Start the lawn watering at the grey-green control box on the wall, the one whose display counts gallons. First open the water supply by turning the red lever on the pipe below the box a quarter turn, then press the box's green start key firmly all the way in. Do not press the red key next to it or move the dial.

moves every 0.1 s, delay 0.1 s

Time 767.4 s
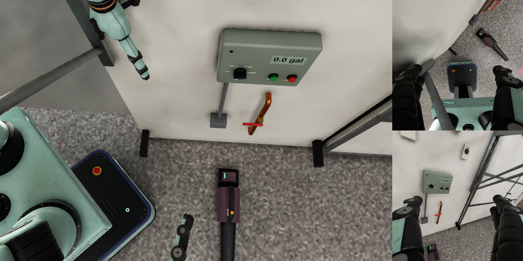C571 R513643239557516580581477447152t500408677i515590678m485590678e402579190 L449665364500600500566500425152t500592677i515409678m485409678e363578353

hold
R500502498500501502500t500504500i500497500m500497500
R500505496501502505500t500507500i500493500m500493500
R501512496502504509500t500510500i500490500m500490500
R502520499503505513500t500510500i500490500m500490500
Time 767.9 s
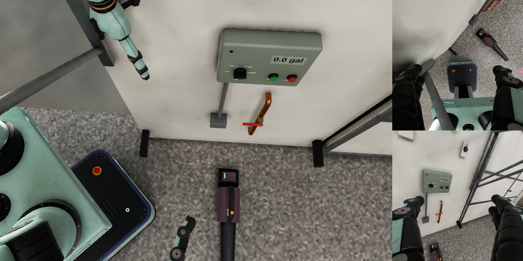C571 R513644237558518579581482445148t500414677i515585679m485585679e401578190 L449665364500600500566500425152t500592677i515409678m485409678e363578353

R505530507503506515500t500509500i500490500m500490500
R508539515503507516500t500507499i500490499m500490499
R510544523503507516500t500506499i500490499m500490499
R501500500500500500500t500506500i500490500m500490500
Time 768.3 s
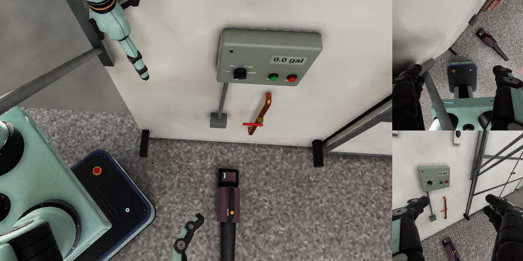C571 R514655240560525576579498438126t500424677i515573679m485573679e408577194 L449665364500600500566500425152t500592677i515409678m485409678e363578353

Rt500507500i500490500m500490500 L501501500
Rt500508500i500489500m500489500
Rt500508500i500488500m500488500
Rt500508500i500488500m500488500
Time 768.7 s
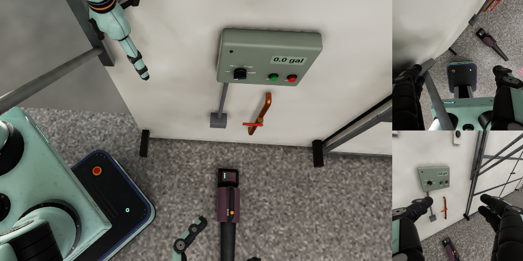C571 R514654240560525576579498438102t500434677i515559678m485559678e408577194 L449664364500600500566500425152t500592677i515409678m485409678e363578353

Rt500508500i500488500m500488500
Rt500509500i500488500m500488500e497503494 L501501501
Rt500509500i500489500m500489500e494505490
R500500499t500509500i500489500m500489500e494506488
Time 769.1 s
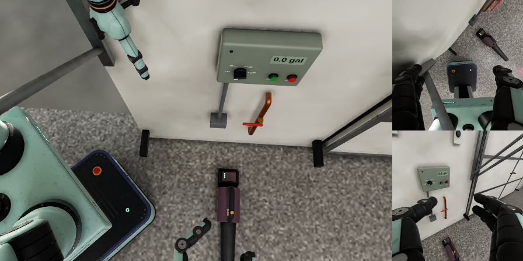C571 R515654240560525576579498438078t500444677i515544678m485544678e408577193 L450665365500600500566500425152t500592677i515409678m485409678e363578353

Rt500509500i500495500m500495500e495504491
R500499500t500510500i500496500m500496500
Rt500511500
Rt500501500
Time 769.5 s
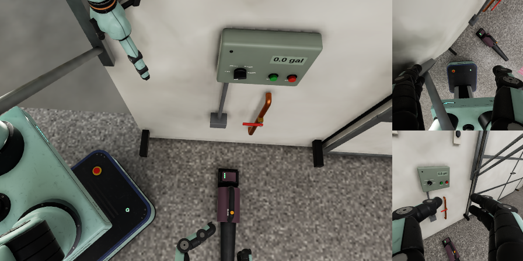C571 R514654240560525576579498438059t500455677i515537678m485537678e406578190 L450665364500600500566500425152t500592677i515409678m485409678e363578354

Rt500502499i500496499m500496499
Rt500501500i500499500m500499500
R501500500t500505500 L502500498
R503501500500501501500 L504500495
R506502501501501503500t500504500i500497500m500497500 L509500489
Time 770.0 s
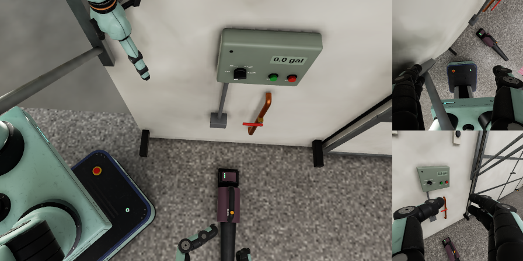C571 R515654240560525576579498438053t500459676i515535678m485535678e406578190 L450665364500600500566500425152t500592677i515409678m485409678e363578353

R509503502501502505500t500501500i500501500m500501500 L514500484
R513507504501502506500t500501500i500501500m500501500 L517500482
R515511506501503507500 L516499482
R517516511502504509500 L514500485
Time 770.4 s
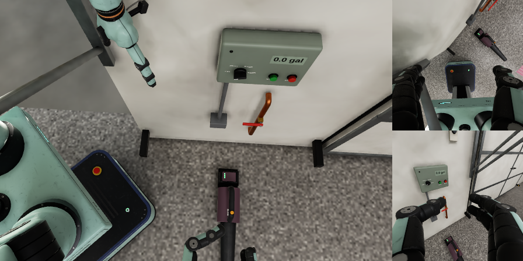C571 R518656240560528575577504437050t500462677i515535678m485535678e410577192 L455665358500600500566500425152t500592677i515409678m485409678e368579351

R500499500500500500500 L496501505
hold
hold
R500500501
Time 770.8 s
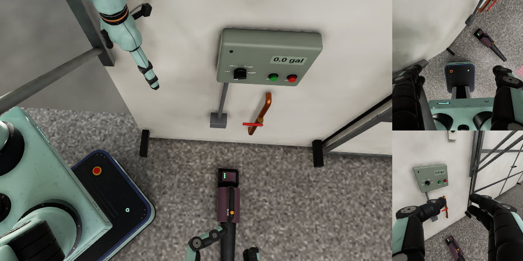C571 R519656240560528575577505437050t500463677i515535678m485535678e411577192 L456665357500600500566500425152t500592677i515409678m485409678e368579351

L499500501
R502502501
R506505504500501503500 L500500501
R510510507501502505500
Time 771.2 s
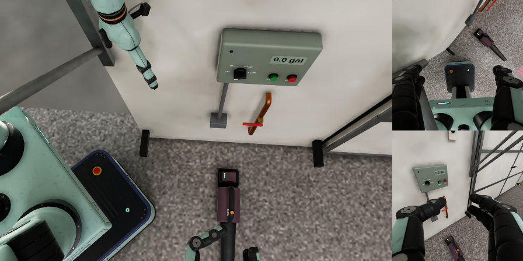C571 R519656240560528575577504436050t500463677i515535678m485535678e411577192 L455665357500600500566500425152t500592677i515409678m485409678e368579351

R513514510501502506500
R504501503500500500500
R504502503 L503503503
hold
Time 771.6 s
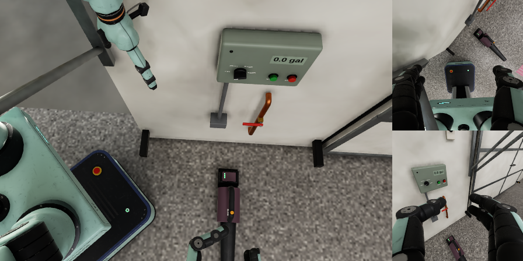C571 R520656240561528574576506435050t500463677i515535678m485535678e412577193 L455664357501600500566500425152t500592677i515409678m485409678e368580351

hold
R503505504
R503502502
hold
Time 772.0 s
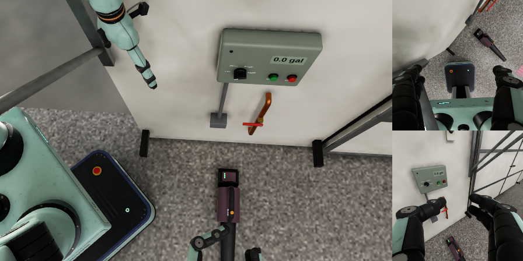C571 R520656240561528574576506436050t500463677i515535678m485535678e412577193 L455664357500600500566500425152t500592677i515409678m485409678e368580351

R502502501
R502501502500500500500
Re498503493
Re497506489
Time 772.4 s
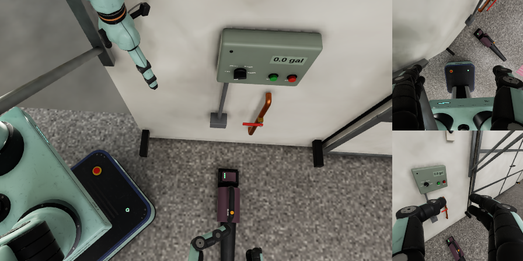C571 R520655240561528574576506436050t500463677i515535678m485535678e411577193 L455665357500600500566500425152t500592677i515409678m485409678e368580351

R501502500e495507487 L500501500
R500501497e495506492 L500500498
R499499499 L500499500
hold
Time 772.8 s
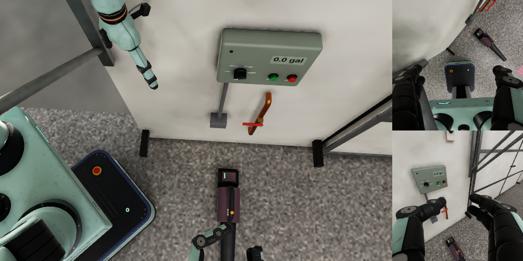C571 R521656241561527574576506436050t500463677i515535678m485535678e411579189 L455665357500600500566500425152t500592677i515409678m485409678e368579351

hold
R500500500 L502496491497499500500
L505493481493498501500
L509490470490497502500
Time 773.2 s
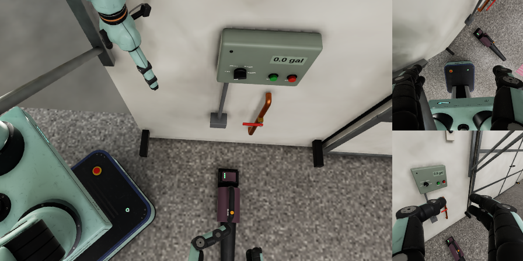C571 R520656240561528574576506435050t500463677i515535678m485535678e410580188 L456665356500600498566499425152t500592677i515409678m485409678e368580351

L511487462487496503500
L512483455484496503500
L512480452482495503500
L512479452482495504500
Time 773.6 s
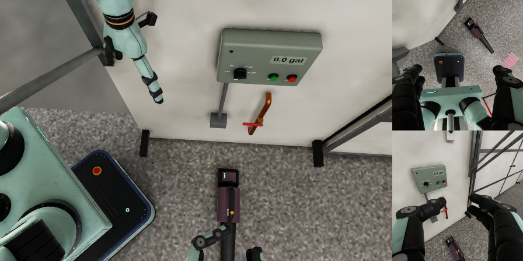C571 R521656241561528574576506435050t500463677i515535678m485535678e410580188 L460659340497598481570488430152t500592677i515409678m485409678e374582350

L511477453481495504500
L511475454481495503500
L510473456481495503500
L508471459481495503500
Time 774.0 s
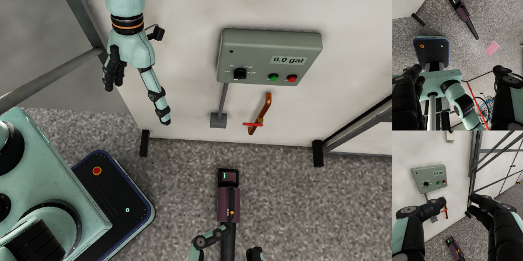C571 R521656241561528574576506435050t500463677i515535678m485535678e410580189 L465650319494590456576475440152t500592677i515409678m485409678e380585349

L507471462481494504500
L506472467482495503500
L505474472483496503500
L504478479486496502500
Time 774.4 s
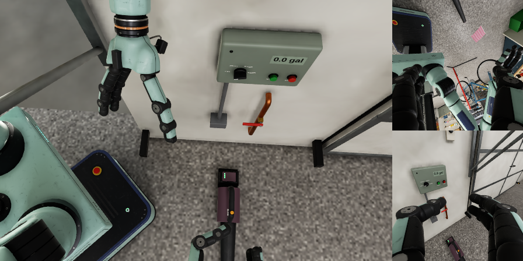C571 R521656241561528574576506436050t500463677i515535678m485535678e410580189 L468637303494575434581466453152t500592677i515409678m485409678e383587349

L503483485490497501500
L501491493494498501500
L500497498
hold
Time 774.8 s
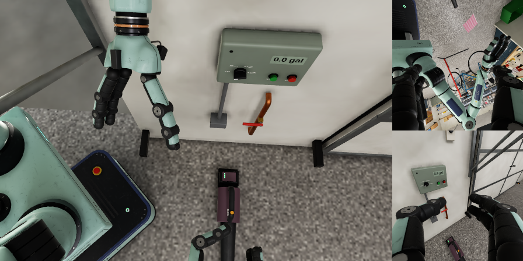C571 R521656241561528574576506436050t500463677i515535678m485535678e410580189 L469630295495565424584461462152t500592677i515409678m485409678e384587350

hold
hold
R500501500 L500501500
R500506500e500506500 L500507500e500507503
R500514500e499515500 L500514500e500515503
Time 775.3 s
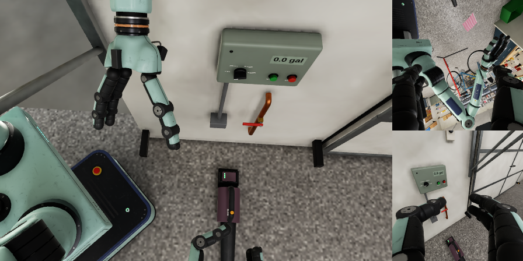C571 R521656241561528574576506436050t500463677i515535678m485535678e410580189 L469630295495564423584461463152t500592677i515409678m485409678e384587350

R500521501e500521500 L500521500e500521501
R500526500e503522501 L500526500e499522500
R500527500e505522501 L500527500e499522501
R500524500e502521500 L500524501e500522501
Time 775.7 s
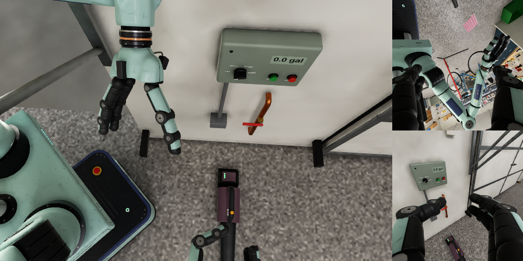C571 R521664241561528574576506436050t500463677i515535678m485535678e411587189 L469639295495564423584461463152t500592677i515409678m485409678e383595351

R500521500e499521500 L499520500e500521500
R499520500e498522500 L499519500e500521499
R500520500e498522500 L500520500e500522500
R500522500e500522500 L500522500e500522500
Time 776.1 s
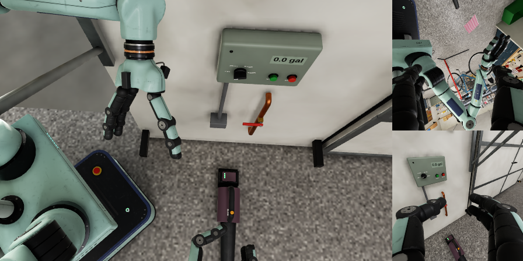C571 R520675241561528574576506436050t500463677i515535678m485535678e412596189 L469649295495564423584461463152t500592677i515409678m485409678e383604351

R500522500e500522500 L500522500e500522500
R500520500e499522500 L500521500e500522500
R500516500e495522499 L500517500e500521500
R500510500e494517498 L500510501e500516499
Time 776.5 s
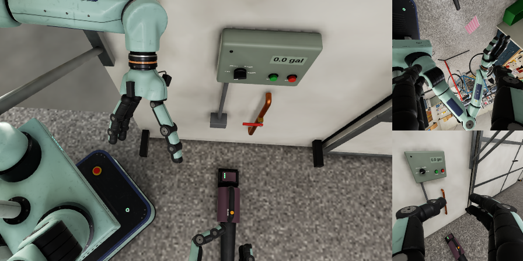C571 R521684241561528574576506436050t500463677i515535678m485535678e412605189 L469658295495564423584461463152t500592677i515409678m485409678e383613351

Le500507499
hold
hold
hold
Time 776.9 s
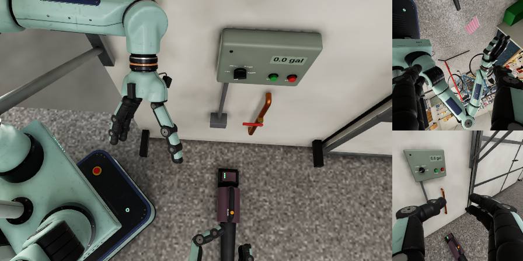C571 R521686241561528574576506436050t500463677i515535678m485535678e410609188 L469660296495564423584461463152t500592677i515409678m485409678e383617351

hold
R504503502501501503500 L499505505504501499500
R510507506501503507500 L498511510507502498500
R516514514502504510500 L497516517511503498500
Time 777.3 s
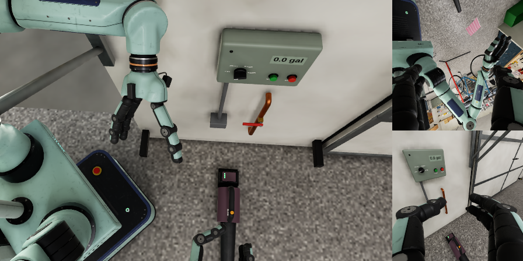C571 R522687241561529574575509435050t500463677i515535678m485535678e411609189 L469661297495567426584462461152t500592677i515409678m485409678e383617350

R519520522502505513500 L496519523514504497500
R519527530502506514500 L497520528516505497500
R517532535502506514500 L497520531518505497500
R515534539502506513500 L499518534519505497500
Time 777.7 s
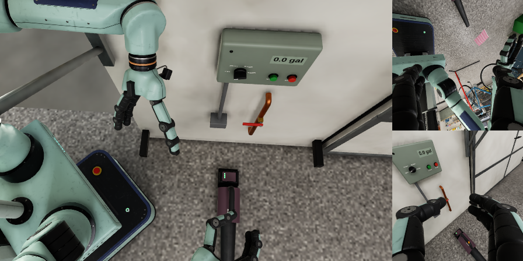C571 R529696251560538571568524430050t500463677i515535678m485535678e423607197 L468670307494580441579468449152t500592677i515409678m485409678e383616349

R513534540502506512500 L500516535519505497500
R511534540502505511500 L500514537519506497500
R510534540502505510500 L501511538519506496500
R509534540502505509500 L502508538519505496500
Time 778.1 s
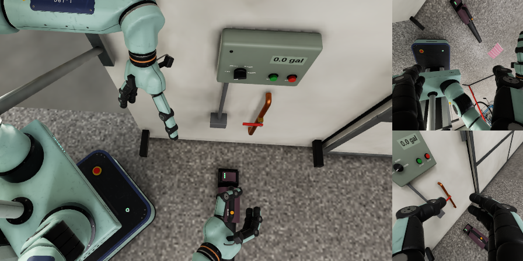C571 R535711268557546568557537427050t500463677i515535678m485535678e441607211 L467677323495593464574479436152t500592677i515409678m485409678e382615347

R508533541502504509500 L503506538519505497500
R508533541502504509500 L504503536517505497500
R508534541501504510500 L504501532515504497500
R507534541501504509500 L503499527513503497500
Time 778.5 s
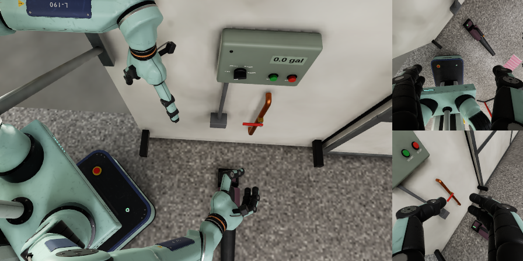C571 R539725285554552566547547425050t500463677i515535678m485535678e456611228 L469679339498599488568492427152t500592677i515409678m485409678e381614345

R506533541502504509500 L502499520510502498500
R507533541502505509500 L502499511506501499500
R507533541502505509500
R506534541502504510500
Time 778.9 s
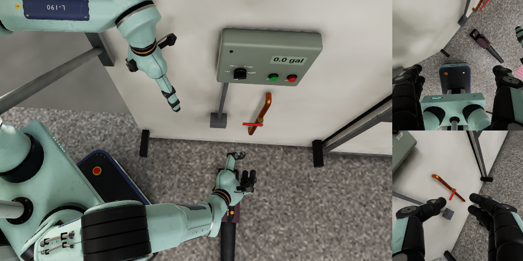C571 R542740302550557565535555424050t500463677i515535678m485535678e467619246 L470679347501600500566499425152t500592677i515409678m485409678e381613344

R506534540501504510500
R506534540501504510500
R506533541502505510500
R507534540502505512500
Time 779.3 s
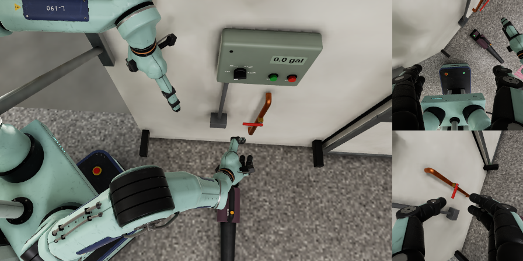C571 R544752317545562564524560424050t500463677i515535678m485535678e475629262 L470678346501600500566500425152t500592677i515409678m485409678e381613344

R508533539502505513500
R508530534502506513500 L500500500
R507526529503506512500
R507519521502505510500
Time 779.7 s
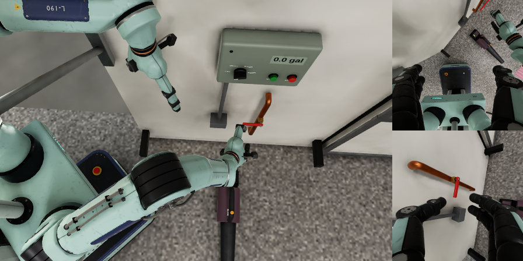C571 R547768335537569562504566425050t500463677i515535678m485535678e481641272 L470679347501600500566500425152t500592677i515409678m485409678e381613344

R506513513501503508500
R503505506501501504500
hold
hold
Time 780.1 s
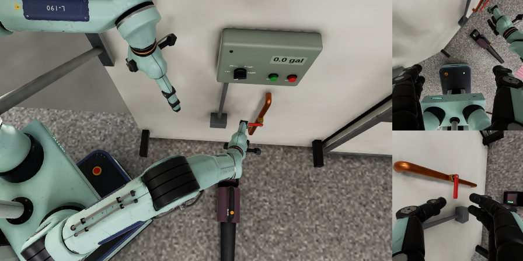C571 R549773340533571562495567426050t500463677i515535678m485535678e486648272 L470678346501600500566500425152t500592677i515409678m485409678e381613344

R500500500500500500500
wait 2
R502508507t500503500i500497500m500497500
R505516515t500507500i500493500m500493500
R507522520t500510500i500490500m500490500
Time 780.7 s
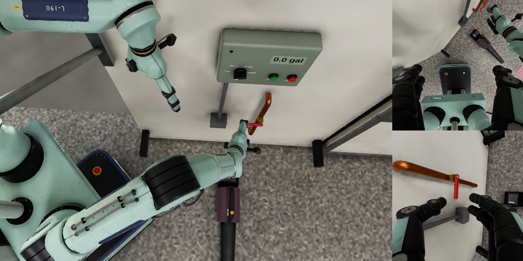C571 R549775342533571562495567426047t500464677i515534678m485534678e486649272 L470678346501600500566500425152t500592677i515409678m485409678e381613344

R508521519t500511500i500489500m500489500
R507519517t500511500i500489500m500489500
R506516515t500505499i500496499m500496499
R505513512t500501500i500499500m500499500
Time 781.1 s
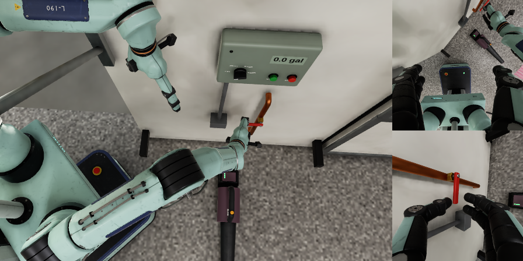C571 R553784350533571562495567426022t500477677i515522678m485522678e489659278 L470678347501600500566500425152t500592677i515409678m485409678e381613344

R504509509t500502500i500498500m500498500
R503507506t500505499i500496499m500496499
R503505504t500514495i500489497m500489497
R502506502499497497500t500501500i500499500m500499500
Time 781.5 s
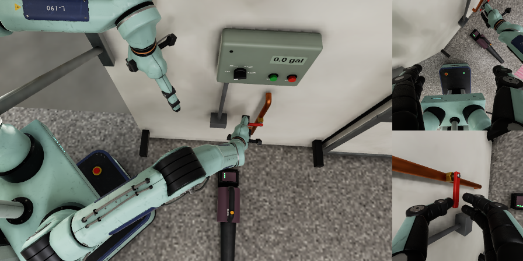C571 R554787353533571562495567426015t500481676i515519677m485519677e490665281 L470678346501600500566500425152t500592677i515409678m485409678e381613344

R500508500497493494500t500501500i500499500m500499500
R500512499495490491500t500494503i500504502m500504502
R501514500494488489500t500495502
R503517500493487488500t500495502
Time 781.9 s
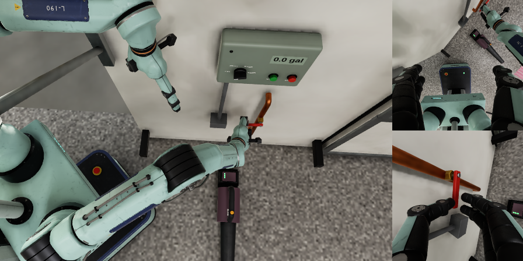C571 R555791353533571563509563423013t500482676i515517677m485517677e490668283 L470678346501600500566500425152t500592677i515409678m485409678e381613344

R505516501494487488500
R506516500494487488500t500498501
R508514500494487488500
R509513500493487488500t500500501
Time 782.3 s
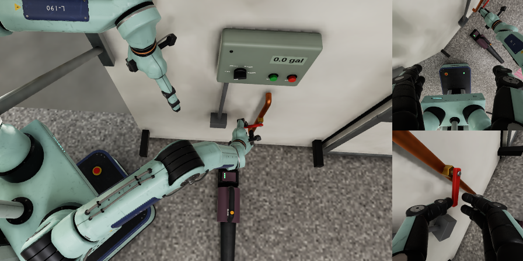C571 R557798353533571563535552422018t500478677i515518678m485518678e489674288 L470678346501600500566500425152t500592677i515409678m485409678e381613344

R510512500493487488500
R511510500494487488500t500502500
R511509500494487489500
R512507500494487489500t500502499
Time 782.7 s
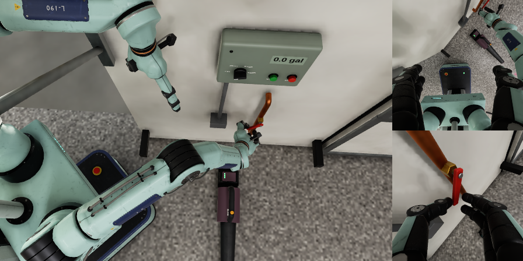C571 R561802353533571563558537427018t500478678i515518678m485518678e489680290 L470678347501600500566500425152t500592677i515409678m485409678e381613344

R511506501494487488500t500503499
R511505501494487488500t500503499
R511504501493487488500t500503499
R511502501494487488500
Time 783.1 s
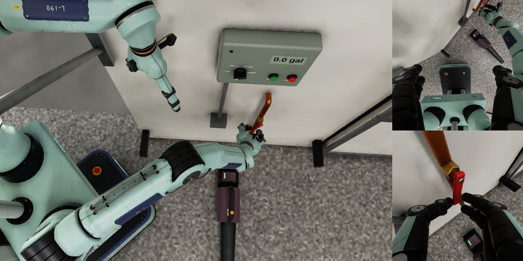C571 R565805354533571563576520438017t500479677i515518678m485518678e490686291 L470678347501600500566500425152t500592677i515409678m485409678e381613344

R510502501494487488500
R510501501494487488500t500502499
R510500501494488488500
R508500501495490490500t500502499
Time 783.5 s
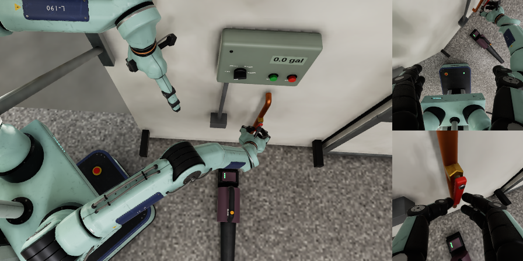C571 R569805354533571563588501453016t500480677i515518678m485518678e490690291 L470678346501600500566500425152t500592677i515409678m485409678e381613344

R506500501496492492500
R504500501498495496500
hold
R502500500
